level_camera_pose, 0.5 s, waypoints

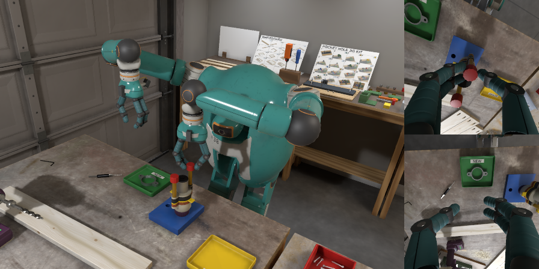R -215 458 977, -1 100 0, 83 1 -56, 41, tips 0 -30 145, 12 29 146, -12 29 146. L -10 533 838, 0 100 0, 97 0 -25, 20, tips 0 19 145, 12 -18 147, -12 -19 146. Base. Camera 721, 2 45 89, 100 -4 0
R446615494499600500583501444041t500500500i500500500m500500500 L497633459500600500597500475020t500500500i500500500m500500500 B500500500

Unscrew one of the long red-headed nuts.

R446615494499600500583501444042 L497633459500600500599500487001t500485494i500512496m500510496
